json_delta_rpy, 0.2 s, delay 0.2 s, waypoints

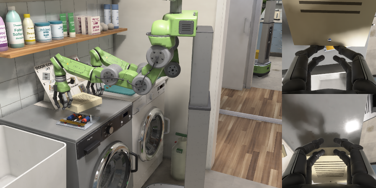R 527 -89 949, 6 13 -99, -90 44 0, 24, tips 18 -20 147, 18 20 146, -18 20 147, -18 -20 147. L 633 132 953, -1 -2 -100, -90 44 0, 24, tips 19 20 146, 18 -20 147, -18 -20 146, -18 20 146. Base. Camera -87 1550 1573, 18 -92 -34, -98 -19 0

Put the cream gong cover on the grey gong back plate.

{"right": {"position": {"x": 0.7, "y": 5.4, "z": 1.8}, "rotation": {"roll": 0.6, "pitch": -0.5, "yaw": -0.4}, "thumb": {"thumb_x": 0.0, "thumb_y": -0.1, "thumb_z": 0.1}, "index": {"index_x": 0.0, "index_y": -0.1, "index_z": 0.1}, "middle": {"middle_x": 0.0, "middle_y": 1.8, "middle_z": 0.4}, "ring": {"ring_x": 0.0, "ring_y": -3.0, "ring_z": 0.1}}, "left": {"position": {"x": -1.2, "y": -3.1, "z": -1.2}, "rotation": {"roll": -0.2, "pitch": 0.0, "yaw": -0.5}, "grip": 0.18, "thumb": {"thumb_x": 0.9, "thumb_y": 0.7, "thumb_z": -0.5}, "index": {"index_x": 0.0, "index_y": 0.1, "index_z": -0.9}, "middle": {"middle_x": 0.0, "middle_y": 0.2, "middle_z": 0.2}, "ring": {"ring_x": 0.0, "ring_y": -0.2, "ring_z": 0.2}}, "base": {"forward": -1.3, "left": 11.4, "turn_left": 1.7}}
